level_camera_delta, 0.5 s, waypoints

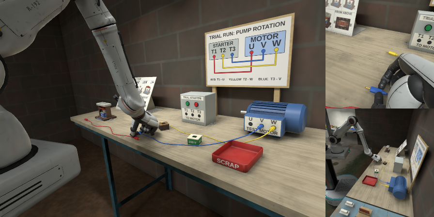R -152 334 886, -37 87 33, 66 -1 75, 0, tips 26 51 153, 26 81 155, 9 63 89, -14 60 80, -31 59 72. Base. Camera 1111, -2 22 97, 100 8 0

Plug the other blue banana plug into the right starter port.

R513459499502514501499t499508498i501493498m500501499r500501499l501499500 B500500500
